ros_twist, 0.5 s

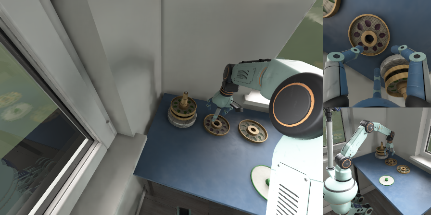R 551 50 893, 0 0 -100, -26 96 0, 74, tips 0 -44 147, 39 23 146, -39 23 146. Base. Camera 53 229 1437, 64 16 -75, 24 -97 0

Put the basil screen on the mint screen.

twist: {linear: {x: 0.003, y: -0.063, z: -0.096}, angular: {x: 0.01, y: 0.01, z: 0.62}}
gripper: {position: 0.074}
thumb: {thumb_x: 0.000, thumb_y: 0.000, thumb_z: 0.000}
index: {index_x: 0.000, index_y: 0.000, index_z: 0.000}
middle: {middle_x: 0.000, middle_y: 0.000, middle_z: 0.000}
cmd_vel: {linear: {x: 0.000, y: 0.000}, angular: {z: 0.000}}
